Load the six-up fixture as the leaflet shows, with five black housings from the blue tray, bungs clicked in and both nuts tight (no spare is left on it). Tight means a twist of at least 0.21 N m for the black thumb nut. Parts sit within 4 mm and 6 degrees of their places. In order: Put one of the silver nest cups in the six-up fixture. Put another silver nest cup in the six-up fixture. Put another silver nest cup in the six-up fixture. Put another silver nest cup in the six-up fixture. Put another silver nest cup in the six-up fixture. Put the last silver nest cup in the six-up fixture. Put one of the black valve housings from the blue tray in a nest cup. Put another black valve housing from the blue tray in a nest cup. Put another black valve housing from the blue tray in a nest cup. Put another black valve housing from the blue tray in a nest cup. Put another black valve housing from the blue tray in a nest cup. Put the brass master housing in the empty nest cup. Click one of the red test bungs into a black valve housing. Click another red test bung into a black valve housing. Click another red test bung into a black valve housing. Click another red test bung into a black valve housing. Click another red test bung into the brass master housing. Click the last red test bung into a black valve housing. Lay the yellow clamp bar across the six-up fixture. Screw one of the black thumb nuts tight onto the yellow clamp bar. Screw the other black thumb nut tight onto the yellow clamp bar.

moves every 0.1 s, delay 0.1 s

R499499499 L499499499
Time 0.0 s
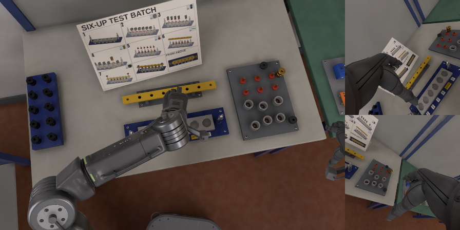C575 R604700281500600500513500599081t513490603i518589604m503590605r489590602l476588586e627668188 L506711308500600500488500401081t513510603i518411604m503410605r489410602l476412586e437667245

R499496499 L499497499
R499490499e499490502 L499490499e501492501
R499482499e500482501 L499482499e501483501
R499476498e500475501 L499476498e500476501
R499477498e500476501 L499477498e500477501
R499483498e500483501 L499484498e501484501
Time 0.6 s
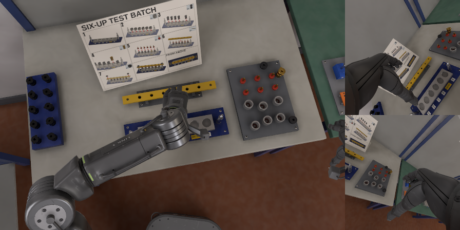C575 R604696281500600500513500599081t513490603i518589604m503590605r489590602l476588586e627664188 L506706308500600500488500401081t513510603i518411604m503410605r489410602l476412586e437663245

R499491499
hold
hold
hold
hold
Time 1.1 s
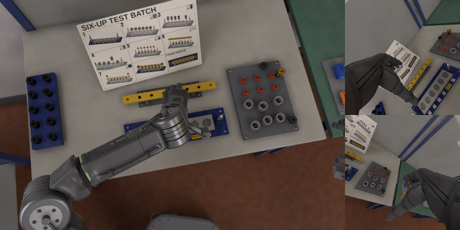C575 R604692281500600500513500599081t513490603i518589604m503590605r489590602l476588586e627660188 L506703308500600500488500401081t513510603i518411604m503410605r489410602l476412586e437659245

B502502503
B509510514
B520521530
B528531543
B532535549
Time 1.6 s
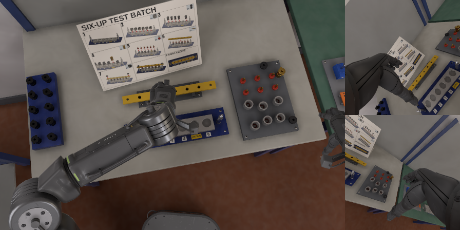C575 R593692291499600501507500600081t513490603i518589604m503590605r489590602l476588586e622660198 L493702312499600501494500400081t513510603i518411604m503410605r489410602l476412586e430659247

B529533545
B522524533
B510511516
hold
hold
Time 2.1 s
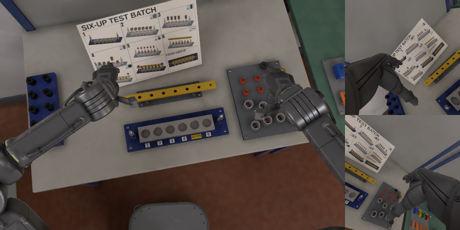C575 R563692315501600500495500600081t513490603i518589604m503590605r489590602l476588586e605660225 L461703323501600500506500400081t513510603i518411604m503410605r489410602l476412586e407658248

hold
hold
hold
hold
hold
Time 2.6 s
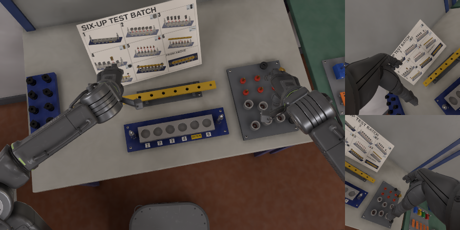C575 R565692314500600499495501600081t513490603i518589604m503590605r489590602l476588586e605660226 L463703323500600500506499400081t513510603i518411604m503410605r489410602l476412586e408659248

hold
hold
L499500500
hold
hold
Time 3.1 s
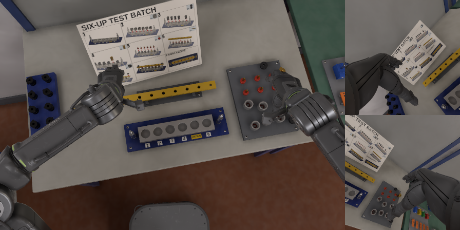C575 R566692313500600500495500600081t513490603i518589604m503590605r489590602l476588586e605660226 L464702322500600500506500400081t513510603i518411604m503410605r489410602l476412586e408659248

hold
hold
Rr500499500
Ri501500500r500485501l500495502
Ri502500500m501500500r500459492l503472506
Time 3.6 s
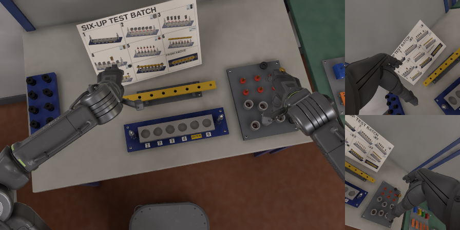C575 R565692313500600500495500600081t513490603i518589604m503590605r489589602l476588586e605660226 L464702322500600500506500400081t513510603i518411604m503410605r489410602l476412586e408659248

Rm502500500r502447467l506450491
Rr502461457l506451467
Rr502483463l502472460
Rl501493474
Rr500500493l501501490
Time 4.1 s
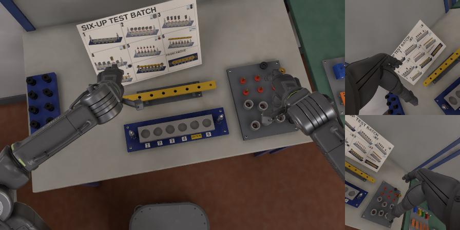C575 R565692313500600500495500600081t513490603i520589604m505590605r491534560l482532556e605660226 L464703323500600500506500400081t513510603i518411604m503410605r489410602l476412586e408659248

Rl501501496
R502499499l501500498
R509498499501502500500l500500499
R520497499502504501500e505503493
R534497498503507502500e509506487
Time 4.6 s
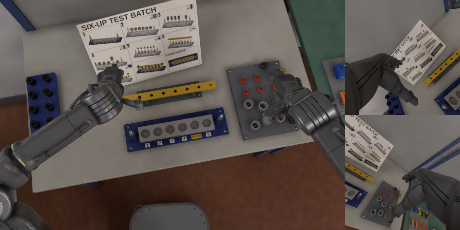C575 R567692314500600500496500600081t513489603i520589604m505590605r491534556l482532551e605660225 L464703323500600500506500400081t513510603i518411604m503410605r489410602l476412586e408659248

R548498496503509504500e512509481
R561500494504511505500e516514476
R572504492504512506500e519519473
R580510489504514507500e521525471
R584520486504514508500e522531471
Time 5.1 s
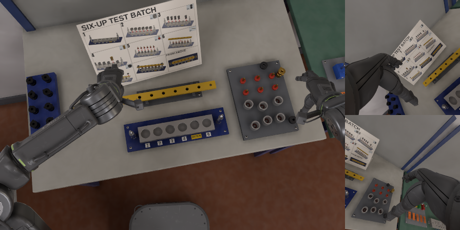C575 R591692312493600506511494599081t513489603i520589604m505590605r491534556l482532551e612667215 L464702323500600500505500400081t513510603i518411604m503410605r489410602l476412586e408659248

R584531484504514510500e523538472
R579544485503512511500e522545477
R570556488502510512500e520549483
R557568493500507512500e518555493
R540577500499503511500e514555501
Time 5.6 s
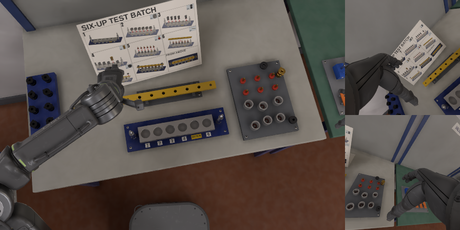C575 R619706307480597513526493596081t513489603i520589604m505590605r491534556l482532551e620680207 L464702322500600500505500400081t513510603i518411604m503410605r489410602l476412586e408659248

R522582509498499510500e511557513
R503582518497495508500e507553523
R487578527497491505500e502549533
R473571533497488502500e498542539
R464560537498486498500e494537544
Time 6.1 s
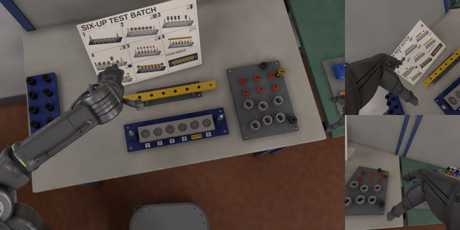C575 R625737313467594509523499597081t513489603i520589604m505590605r491534556l482532551e624701211 L464702323500600500506500400081t513510603i518411604m503410605r489410602l476412586e407659248

R459549538498484495500e490528546
R457537538499483491500e488516547
R460525538500483488500e486500547
R465513535501484486500e486489544
R472505531501486484500e485483539 Le501501501
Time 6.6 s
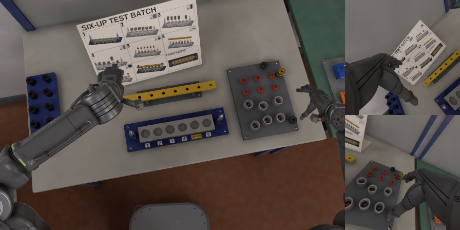C575 R610755328474596500502501600081t513489603i520589604m505590605r491534556l482532551e620711228 L464703323500600500506500400081t513510603i518411604m503410605r489410602l476412586e407659248

R479499526502488484500e486482533 Le501502501
R486494522502490484500e486482527
R490492518502491486500e488484521
R494491514502493488500e489484518
R496492510502495491500
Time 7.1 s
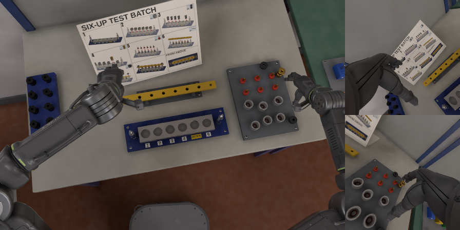C575 R604755339495600499485500599081t513489603i520589604m505590605r491534556l482532551e615704242 L464702323500600500506500400081t513510603i518411604m503410605r489410602l476412586e407659248

hold
hold
hold
hold
hold
hold
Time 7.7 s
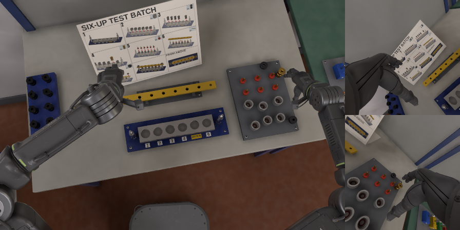C575 R604754340500600500483500598081t513489603i520589604m505590605r491534556l482532551e614702243 L464703323500600500506500400081t513510603i518411604m503410605r489410602l476412586e408659248

hold
R498498498
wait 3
R499498498
Lr500502500
Li501500500m501500500r500521501l501508504
Li502500500r501546487l503534504
Lm502500500r502551465l506553487
Lr502535454l505545465
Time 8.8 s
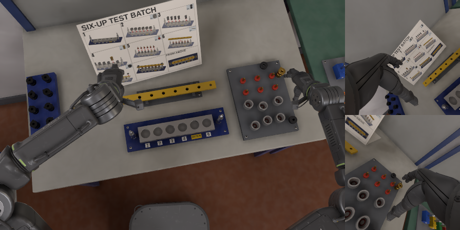C575 R604753340500600500483500598081t513489603i520589604m505590605r491534556l482532551e614702243 L464703323500600500506500400081t513510603i519411604m504410605r490443598l478433592e408659248

Lr501513466l503523463
Lr501502488l500503477
Lr500500498l500499491
R499501499t500503501i500494501m500497500 L497501498t500497501i500506501m500503500r500500498l500500496
R499508499t500509501i500488501m500491500 L492505497t500491501i500512501m500509500
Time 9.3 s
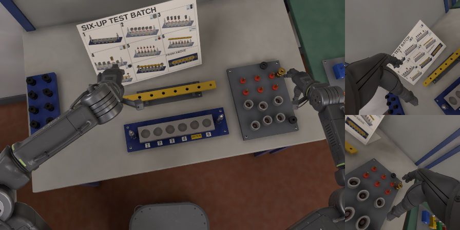C575 R604753340500600500483500598081t513489603i520589604m505590605r491534556l482532551e614702243 L464703323500600500506500400081t513511603i520411604m505411605r492467558l482467552e408659248

R498518498t500512501i500487501m500488500 L483511495500499500500t500489501i500514501m500512500
R498531498t500511500i500495500m500488500 L472519492500498500500t500489500i500511500m500512500
R498542498500500499500t500504500i500497500m500495500 L462526490500497500500t500490500i500504500m500510500e471511489
R499549498i501500500m500499500 L452534487500497500500t500495500i500503500m500505500e464516484
R499551498t500509500i500494500m500496500r500500499l500501499 L445539486500496500500t500494500i500502500l500500499e460520480
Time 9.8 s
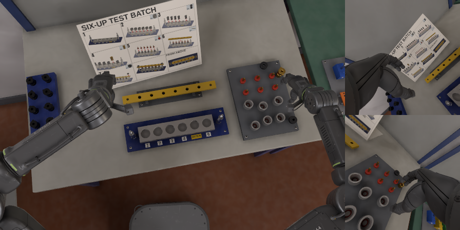C575 R604766340500600500483500598062t513502605i520576605m505576605r491534556l482532551e613705244 L453710320500600500508500400055t513495605i520427605m505427605r492467556l482468551e399663245

R499546498t500502500i500499500m500498500 L440543484500496500500t500486499i500508499m500506499r500500498l501499498e457528478
R499536498t500509500i499496500m500495500 L439544483500495500500t500496500i500501500m500502500r500499499l501500499e455538477
R500523498500500500500t500497500i500502500m500501500 L438544483499495500500t500502500
Ri500501500m500501500 L438544483499495500500r500500501l500500501e459547473
Rr500500501 L437545483499495500500m500499500e463548471
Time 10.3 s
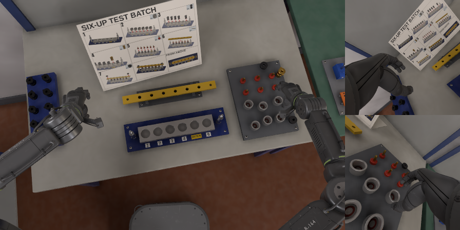C575 R604779340500600500483501598054t513507605i520573606m505573605r491534555l482533550e611710247 L432725315501600500513500401048t513490604i520429605m505429605r492466555l482467549e384673237

L437545483500495501500m500499500
L438545483500494501500e472545467
L438545483500494501500
L440546484500494500500
L441548484500495500500
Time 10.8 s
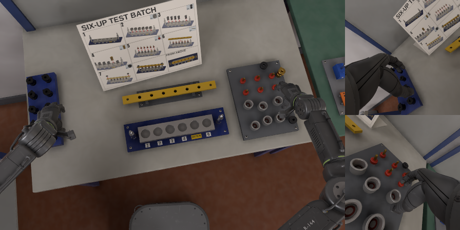C575 R604780340500600500483500598058t513504605i520574606m505575605r491534556l482533550e611710247 L408743309500600500521500402051t513493604i520429605m505428605r492467556l482467550e371691224

L444552485500495500500
L450555486500495501500
Re498500502 L462557489500496501500e496522487
L475555492500496501500
L487548495
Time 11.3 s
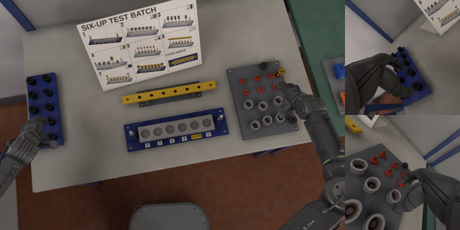C575 R603780339500600500483500598058t513504605i520574606m505575605r491534556l482533550e611710247 L388764305500600500527500404051t513493604i520429605m505428605r492467556l482467550e367703214

L494537497
R500499499 L498524498
hold
hold
hold
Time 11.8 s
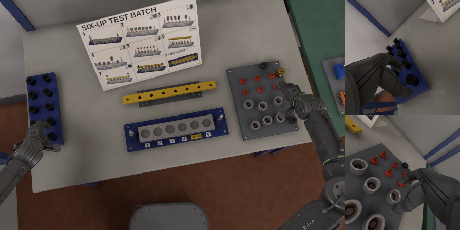C575 R603780340500600500483500598058t513504605i520574606m505575605r491534556l482533550e611710247 L386776304500600500528500404051t513493604i520429605m505428605r492467556l482467550e367706215

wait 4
R501499499 L500498498
hold
hold
hold
R500501499m500499500
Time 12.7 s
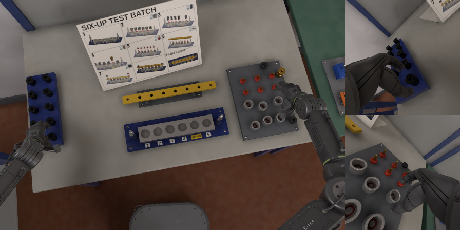C575 R604780340500600500483500598058t513504605i520574606m505575605r491534556l482533550e611710247 L386776304500600500528500404051t513493604i520429605m505428605r492467556l482467550e367706215

R500506499t500506500i500495500m500494500
R500511499t500511500i500489500m500488500
R500514499t500511500i500489500m500488500
R501514499501500500500t500510500i500489500m500488500
R500511500t500509500i500494500m500495500
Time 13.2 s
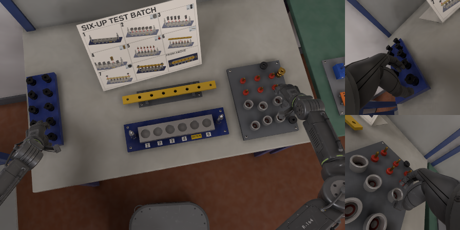C575 R604783340500600499483501598037t513514605i520564606m505563605r491534556l482533550e611711248 L386776304500600500528500404051t513493604i520429605m505428605r492467556l482467550e367706215

R500508499t500503500i500494500m500496500
Rt500499500i500499500m500499500
R500502499t501505499i500496499m500496499r500500499
Rt501514497i499493498m500493498r500500497l501500498
Rt502519495i499491498m500492497
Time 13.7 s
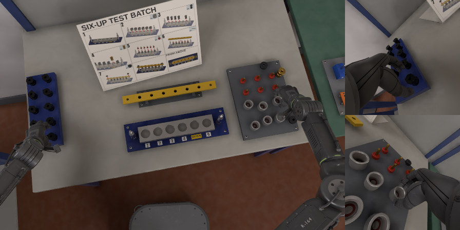C575 R604786340500600500482500598029t513517605i520559605m505558605r491534555l482533550e610713248 L386776304500600500528500404051t513493604i520429605m505428605r492467556l482467550e367706215

hold
R500499499t502519495i499490498m500491497r500500498l501500498
R500493499r500500498
R499485499r500500498l500500498
R494475500t501518495r500500498l500500498
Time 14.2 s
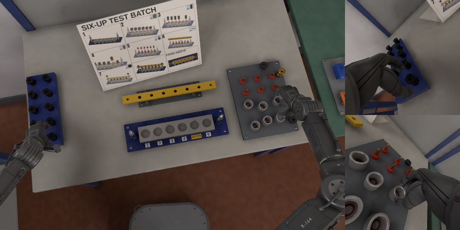C575 R604785340500600500483500598027t513519604i520558606m506557605r492534552l483533546e610713248 L386776304500600500528500404051t513493604i520429605m505428605r492467556l482467550e367706215

R486468500
R469470502t501517496m499492498r500500498l500500498
R452476504t501516496r500501498
R437483506i499491497l500501499e487486516
R430489506t501514497i499492498m500493498r500501498l500501499e483486523
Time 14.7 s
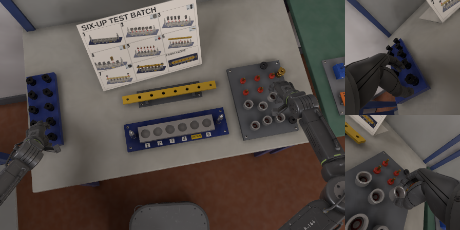C575 R594775341500600501483500598027t513518604i520558606m505557606r492534549l482533544e611708248 L386776304500600500528500404051t513493604i520429605m505428605r492467556l482467550e367706215

R426492507t501513497m500494497
R425495506i499493498r500501499l500501499
R425496506t501513497
R425496505t502515497i499492498m500494498r500501499
R425497502t502518496i499491498m500493498e468496529
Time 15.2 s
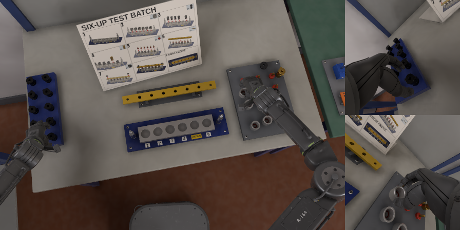C575 R565773344500600500483500598027t513518604i520558605m505557605r492535547l482535543e603704257 L386776304500600500528500404051t513493604i520429605m505428605r492467556l482467550e367706215

R425497498t502519495m500492498e466497529
R426498492i499490498e466495526
R426498487t501517495
R428499482
R429499477t501514497i499491498m500493498
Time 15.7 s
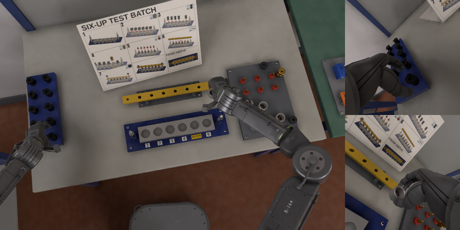C575 R533772342501600500483500598026t513519604i520558606m505557605r492536547l482535543e589703269 L386776304500600500528500404051t513493604i520429605m505428605r492467556l482467550e367706215

R431500471t501513497i499492498 L501499499
R433501466e466500517
R436502462t501512498i498493499m500494498
R437502459m500495498
R438502457t501511498
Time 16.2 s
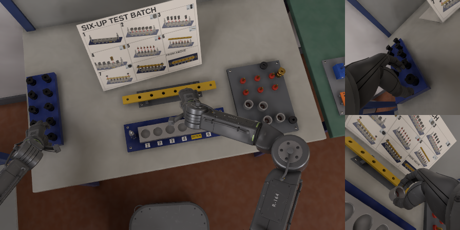C575 R509773331500600500483500598027t513518605i520558606m505557606r492536547l482535543e578703275 L386776304500600500528500404051t513493604i520429605m505428605r492467556l482467550e367706215

R439502456i499494498e459503513
R440503456t501510498i500495498m500496498e455503512
R442504457t501509499m500497499
R447506461t501511498m500496499
R454508466t501515497i499493499m500494498
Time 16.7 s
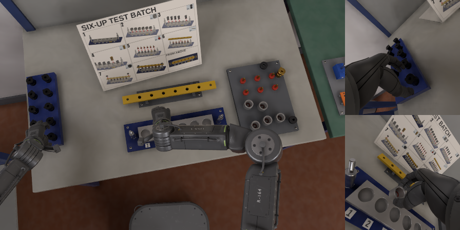C575 R483774314500600500483500598028t513517605i520558605m506557605r492536547l482535543e558705280 L386776304500600500528500404051t513493604i520429605m505428605r492467556l482467550e367706215

R467511476t502517496i499492498m499493497
R480514484i499491498m499492497
R491512492t501515497
Rt501514497m500494498
Ri499492498
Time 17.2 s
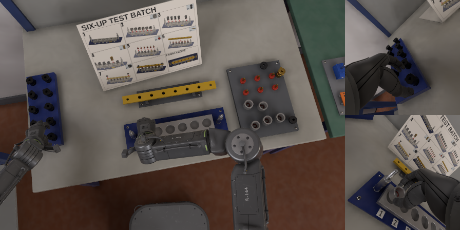C575 R474779308500600500483500598027t513518605i520558605m505556605r492536547l482535543e550709281 L386776304500600500528500404051t513493604i520429605m505428605r492467556l482467550e367706215

Rt501513497
hold
R501499499
hold
Rm500495499
R502499499
hold
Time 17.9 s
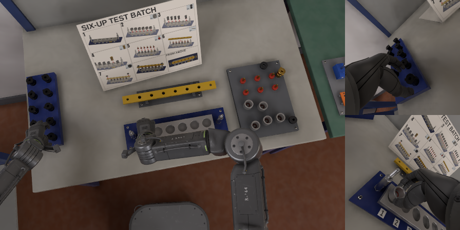C575 R474779307500600500482500598027t513518605i520558605m505557605r492536547l482535543e550710281 L386776304500600500528500404051t513493604i520429605m505428605r492467556l482467550e367706215

R502499499
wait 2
R503501500t500512497i499493498
R505503501i499493499
Rt500512498
Rt501514497m500494498
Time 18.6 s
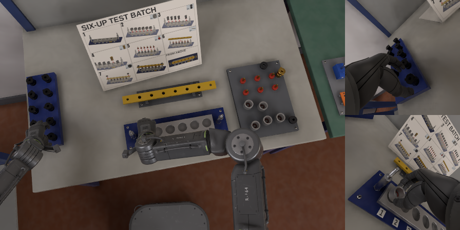C575 R475780308500600500483500598027t513518604i520558606m505557606r492536547l482535543e551710281 L386776304500600500528500404051t513493604i520429605m505428605r492467556l482467550e367706215

R502502499i499492498
R501504499t501513497i499493498e498501500
R501506499t501512498m500495498e497501500
R501506499t501511498i499494498
R501507499
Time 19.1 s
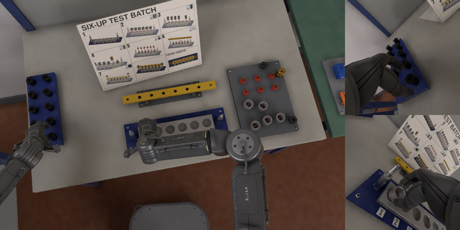C575 R475781308500600500482500598027t513518605i520558606m505557605r492536547l482535543e551710281 L386776304500600500528500404051t513493604i520429605m505428605r492467556l482467550e367706215

R501507499i499494499
R501507499t502514497i499493499m500495498
R501507499t502516496i499492498m500494498
Rt502515497
Rt501513497
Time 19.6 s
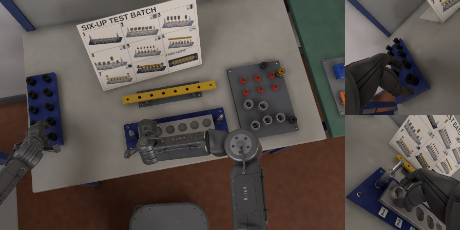C575 R475784308500600500483500598027t513518605i520558606m506556605r492536547l482535543e550712281 L386776304500600500528500404051t513493604i520429605m505428605r492467556l482467550e367706215

Ri499493498
hold
Rt501515497
Rt501516496i498492498
Rt501513498i499494499m500495499
Rt500504500i500498500m500498500
Rt500499500i501500500m500501500
R502499499t500498500i500501500
R502498499t500498500i500502500m500502500
R501491499t500498500i500503500m500503500
R503483499t500495500i500506500m500507500r500499501l500500501
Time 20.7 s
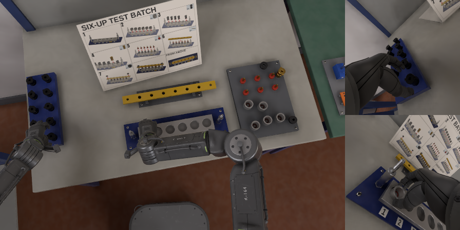C575 R475785308500600500482500598031t513515605i520560606m506558605r492536547l482535543e550712281 L386777304500600500528500404051t513493604i520429605m505428605r492467556l482467550e367706215

R511475497t500490500i500511500m500512500r500498503
R523472494t500489500i499513500m500514500r500499505l501498504e524480499
R540476489t499493500l500499503e540481495
R556483485r500500502l501498505e553481491
R568489482r500501503
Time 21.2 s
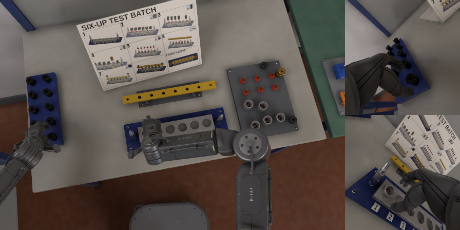C575 R481777307500600501482499598056t513505605i520573606m506573606r492534551l482534546e557707281 L386776304500600500528500404051t513493604i520429605m505428605r492467556l482467550e367705215

R574493480l500499503
R575495479
R576497479r500500501l500500501e570493465
R576497481
R577498484r500499501
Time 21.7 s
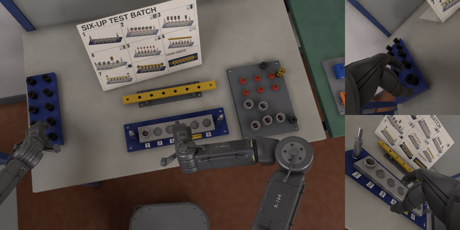C575 R511773299500600501482499598058t512504605i520575606m506575606r492535554l482533550e589702269 L386776304500600500528500404051t513493604i520429605m505428605r492467556l482467550e367706215

R577498488
R578499493e562501435
R577499499499500500500e555506431
R577500505
R576500512
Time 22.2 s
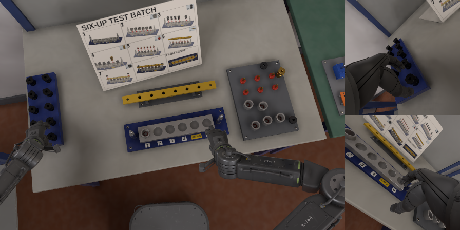C575 R538773296500600500482500598058t512504605i520575606m506575606r492534555l482533550e610703249 L386776304500600500528500404051t513493604i520429605m505428605r492467556l482467550e367706215

R575501518
R573502524
R572502528
R571502531
R570502533
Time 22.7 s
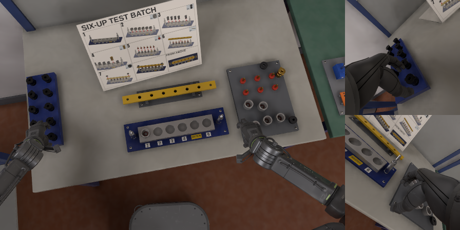C575 R567773303499600499482501598058t512504605i520575606m506575606r492534555l482533550e621706228 L386776304500600500528500404051t513493604i520429605m505428605r492467556l482467550e367706215

R569502534
R568503534
R564505532
R556507529
R542511521
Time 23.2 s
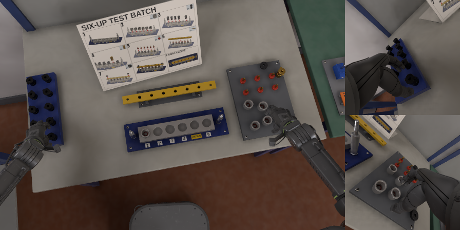C575 R596775318499600499482501598058t512504605i520575606m506575606r492534555l482533550e621706228 L386776304500600500528500404051t513493604i520429605m505428605r492467556l482467550e367706215

R527515513
R514512507
hold
hold
hold
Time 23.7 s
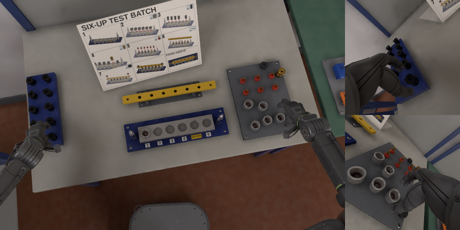C575 R605780323499600500482500598058t512504605i520575606m506575606r492534555l482533550e619707232 L386776304500600500528500404051t513493604i520429605m505428605r492467556l482467550e367706215

R500500499
hold
R500500499t500501500i500499500m500497500
R498505499t500506500i500493500m500492500
R497510498500501500500t500510500i500490500m500488500
R497514498t500510500i500490500m500488500
